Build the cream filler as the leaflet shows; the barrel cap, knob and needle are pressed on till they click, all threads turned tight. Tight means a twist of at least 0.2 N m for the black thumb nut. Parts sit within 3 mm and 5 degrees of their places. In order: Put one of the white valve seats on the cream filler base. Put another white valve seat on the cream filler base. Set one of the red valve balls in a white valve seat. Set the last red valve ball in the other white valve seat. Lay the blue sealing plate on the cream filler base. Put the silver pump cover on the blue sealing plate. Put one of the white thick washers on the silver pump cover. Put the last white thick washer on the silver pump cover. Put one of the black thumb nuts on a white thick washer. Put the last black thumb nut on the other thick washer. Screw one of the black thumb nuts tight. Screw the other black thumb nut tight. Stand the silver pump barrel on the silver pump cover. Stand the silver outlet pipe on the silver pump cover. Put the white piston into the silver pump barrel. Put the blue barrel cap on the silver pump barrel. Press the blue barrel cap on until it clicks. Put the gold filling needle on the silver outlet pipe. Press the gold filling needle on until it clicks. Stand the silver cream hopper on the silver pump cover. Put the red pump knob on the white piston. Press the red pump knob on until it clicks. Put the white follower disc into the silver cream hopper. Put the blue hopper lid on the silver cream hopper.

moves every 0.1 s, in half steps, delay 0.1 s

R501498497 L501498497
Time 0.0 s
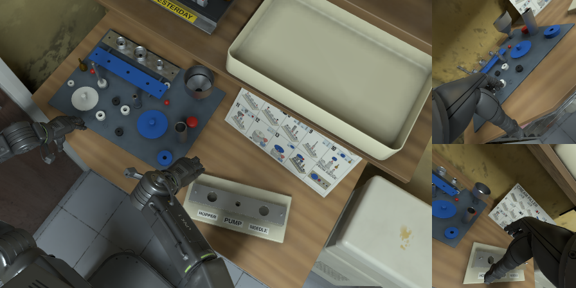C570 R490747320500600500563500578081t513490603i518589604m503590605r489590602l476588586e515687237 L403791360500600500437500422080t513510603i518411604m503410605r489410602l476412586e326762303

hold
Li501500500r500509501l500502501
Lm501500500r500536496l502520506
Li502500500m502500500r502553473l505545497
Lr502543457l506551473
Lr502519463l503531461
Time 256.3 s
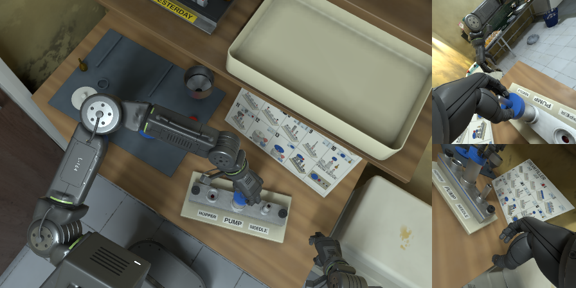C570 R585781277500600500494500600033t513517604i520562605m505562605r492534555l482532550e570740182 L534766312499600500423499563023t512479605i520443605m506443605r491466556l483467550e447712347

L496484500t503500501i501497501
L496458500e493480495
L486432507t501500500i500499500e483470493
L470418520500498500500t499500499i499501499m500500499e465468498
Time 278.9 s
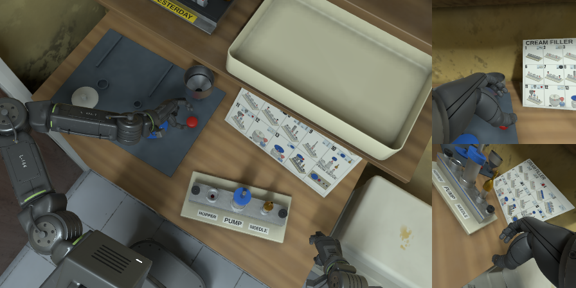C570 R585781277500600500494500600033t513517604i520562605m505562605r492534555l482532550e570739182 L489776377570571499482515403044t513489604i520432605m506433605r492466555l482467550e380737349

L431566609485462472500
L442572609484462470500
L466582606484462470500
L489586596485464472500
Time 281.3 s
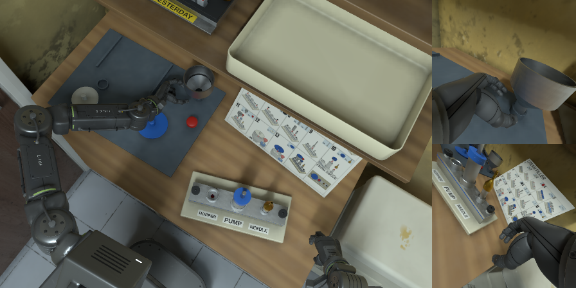C570 R585781277500600500494500600033t513517604i520562605m505562605r492534555l482532550e570740182 L490799406584551516519500402047t513490604i520431605m506431605r492466555l482467550e391753353

L548510506e546540505
L529506503e531524504
Le516516501
L503500501
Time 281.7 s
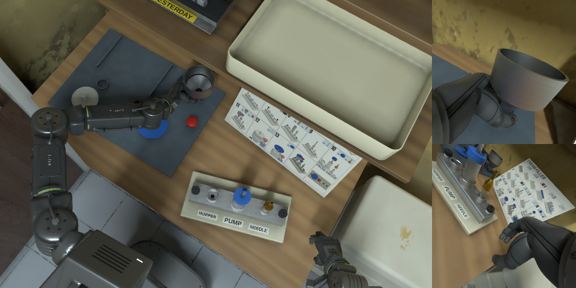C570 R585781277500600500494500600033t513517604i520562605m505562605r492534555l482532550e570740182 L499801408584551516519500402047t513490604i520431605m506431605r492466555l482467550e399760354

Lt500496500i500503500m500502500
Lt500491500i500509500m500508500
Lt500488500i500512500m500511500
Lt500489500i500512500m500511500
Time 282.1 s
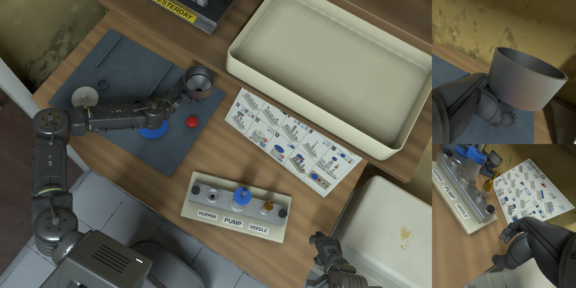C570 R585781277500600500494500600033t513517604i520562605m505562605r492534555l482532550e570740182 L500801408584551516519500402036t513485604i520437605m506436605r492466555l482467550e399761354

Lt500500499i500499500m500499500
Lt500496499i499499500m500498500r500500499l500500499
Lt501489497i499502499m499501499r500500497l500500498
Lt501488497i499505499m499505498l501500498
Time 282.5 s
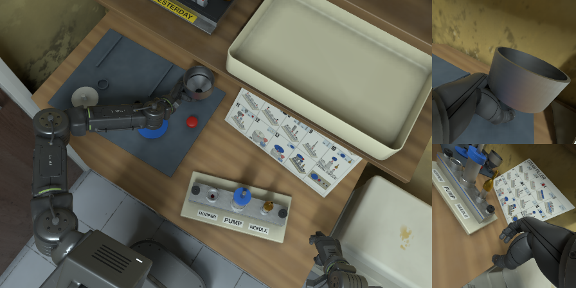C570 R585781277500600500494500600033t513517604i520562605m505562605r492534555l482532550e570740182 L500801408584551516519500402028t513480604i520439605m506439605r492466555l482467549e399761354

L499494498t501490498i500507499m500506499l501500498
L499482498i500508499m500506499r500500498l501499498
L499468498t501490498m500506499r500500498
L497458499t502487497m500506498r500500498l500500498
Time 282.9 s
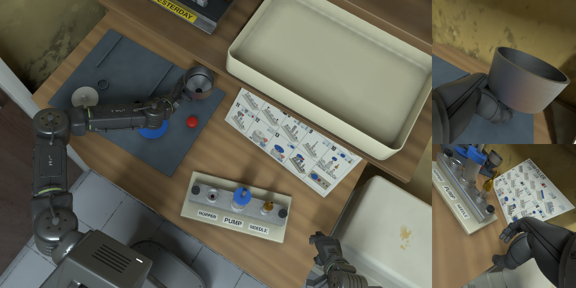C570 R585781277500600500494500600033t513517604i520562605m505562605r492534555l482532550e570740182 L500800408584551516519500402025t512479604i520441605m505441605r492466552l483466547e398760354

L497460499t503485496i499507498m500507498r500500498l500500498
L496470497t503484496i499508498r500500498
Lt503483495m499508498r500500498l500500498
Lr500499498l500499498
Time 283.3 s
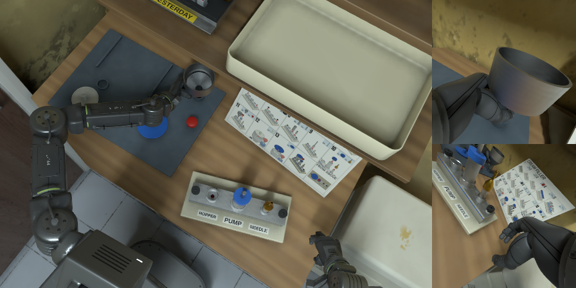C570 R585781277500600500494500600033t513517604i520562605m505562605r492534555l482532550e570740182 L500795408584551516519500402024t512478604i519442605m506441605r492466549l482466545e397757355

hold
hold
L502490474500506500500
L507482444497516499500r499499499
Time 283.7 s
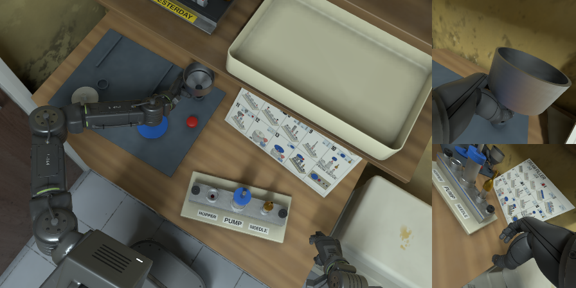C570 R585781277500600500494500600033t513517604i520562605m505562605r492534555l482532550e570740182 L500794408584551516519500402024t512478604i519442605m505441605r492465548l482465543e397757355

L513476409497526499500e478484496
L518472384497532499500e478482496
L521472369498538501500e478482496
L525474363498540501500e483482498
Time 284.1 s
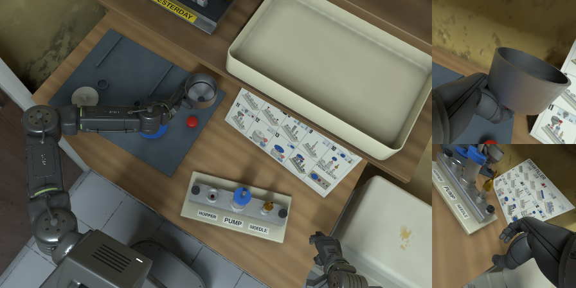C570 R585781277500600500494500600033t513517604i520562605m505562605r492534555l482532550e570740182 L503790390586551501502499400024t512478604i519442605m505441605r491465547l482465543e393755354

L526474360498540501500
L526474360498540501500
L524470361496540500500
L520466363496542500500
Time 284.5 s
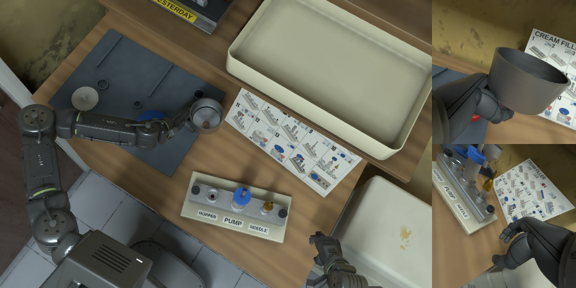C570 R585781277500600500494500600033t513517604i520562605m505562605r492534555l482532550e570740182 L507787370584552484483498401024t512478604i519442605m505441605r491465547l482465543e392753354

L518464362496542500500
L515464361498542501500e515482508
L514464359498542501500e523480510
L515464361498540501500e536480513
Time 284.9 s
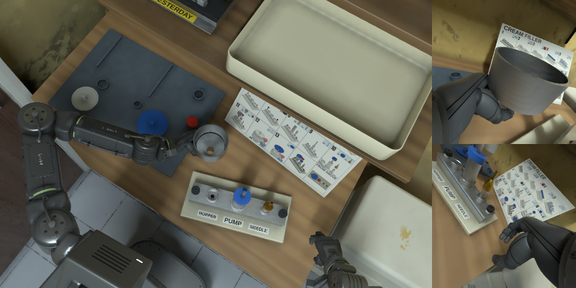C570 R585781277500600500494500600033t513517604i520562605m505562605r492534555l482532550e570740182 L510781344577552462458496409024t512478604i519442605m505441605r491465547l482465543e394750355

L515464361496540500500e541482514
L514472368496538500500e548490513
L510494400497530499500e543500509
L505516436498520501500
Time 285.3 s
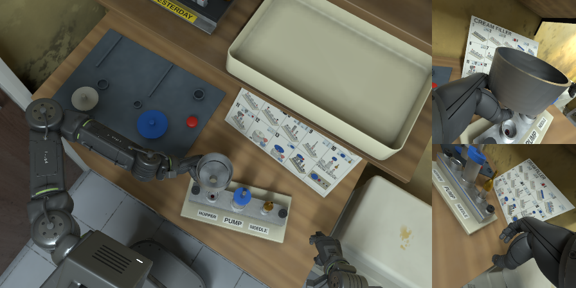C570 R585781277500600500494500600033t513517604i520562605m505562605r492534555l482532550e570739182 L513776322567551447441494420024t512478604i519442605m505441605r491465547l482465543e401749357

L500522470
hold
hold
hold
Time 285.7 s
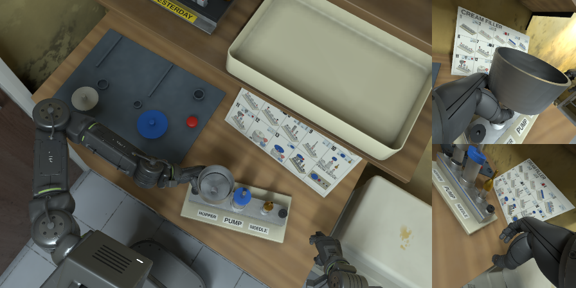C570 R585781277500600500494500600033t513517604i520562605m505562605r492534555l482532550e570740182 L513779318564551443437493422024t512478604i519442605m505441605r491465547l482465543e402750357

hold
hold
L497498499
hold
hold
hold
L496498500
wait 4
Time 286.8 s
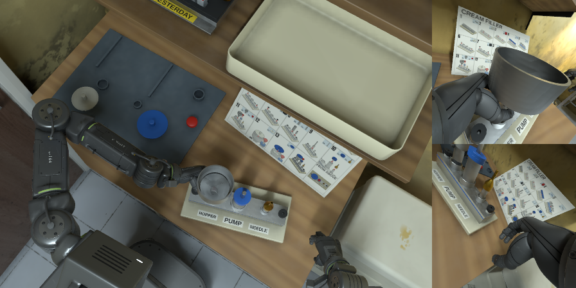C570 R585781277500600500494500600033t513517604i520562605m505562605r492534555l482532550e570740182 L513779318564551443437493422024t512478604i519442605m505441605r491465547l482465543e402750357

L496506497504500498500
L495512496505500497500
L494514497
L495514498
L497514499
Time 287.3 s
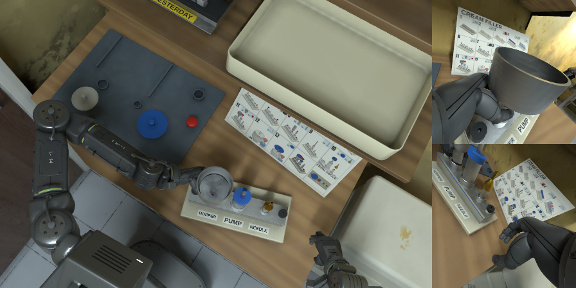C570 R585781277500600500494500600033t513517604i520562605m505562605r492534555l482532550e570740182 L513781318565552444437495422024t512478604i519442605m505441605r491465547l482465543e402752357

L497516499
L497516499
L497516499
L497512499
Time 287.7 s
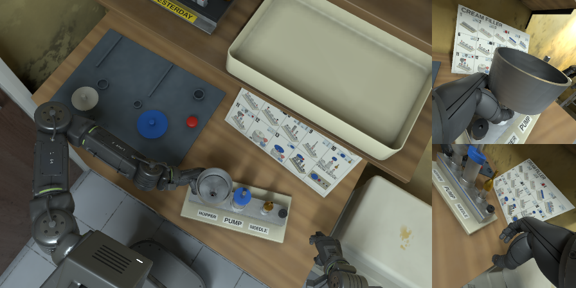C570 R585781277500600500494500600033t513517604i520562605m505562605r492534555l482532550e570740182 L512784318565552445437496422024t512478604i519442605m505441605r491465547l482465543e402755356

hold
hold
hold
hold
